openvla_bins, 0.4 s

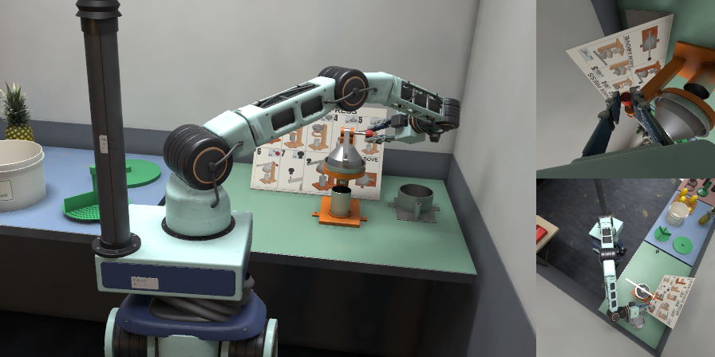R 314 -132 1681, -49 11 87, -10 98 -18, 22. Base. Camera 771, 4 -92 -39

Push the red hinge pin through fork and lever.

109 126 130 128 128 128 17 128 128 128
